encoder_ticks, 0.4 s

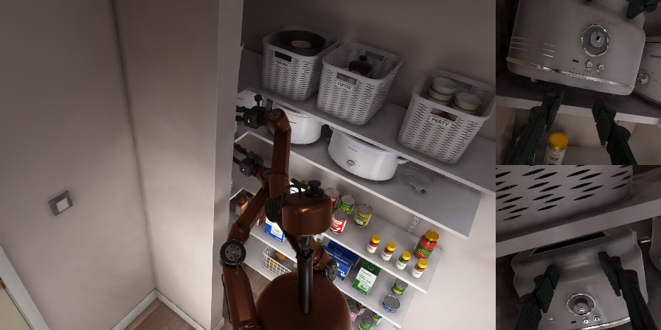R joints 160 16 109 73 102 69 -60, 762 -375 1505, 96 2 -26, 2 -100 0, 67. L joints 130 -2 -59 52 18 -75 -105, 714 -348 1340, 98 -22 -1, -22 -98 0, 50. Torso joints 212. Camera -77 732 2384, 41 -64 -65, -80 -59 8
3870,2228,3286,2880,3213,2838,1361,67,3531,2020,1375,2642,2248,1198,848,50,212

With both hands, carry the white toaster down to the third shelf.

3845,2236,3268,2850,3234,2849,1378,67,3543,1995,1362,2549,2260,1264,841,50,213
